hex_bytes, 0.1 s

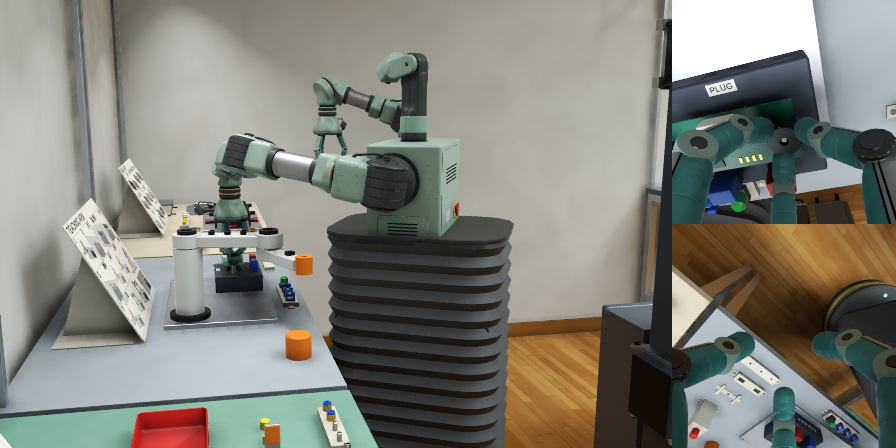R -29 224 2334, 0 100 -1, 43 -1 -90, 49, tips 0 -33 147, 28 16 146, -28 16 147. L -295 435 1960, 0 100 -1, -45 1 89, 19, tips 0 17 147, 15 -9 146, -15 -9 146. Base. Camera 522, 0 18 98, 100 1 0

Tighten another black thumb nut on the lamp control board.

800800800800800800A8080080080080080080080080080080080080081A80EAB0F88800800800800800800800800800800800800
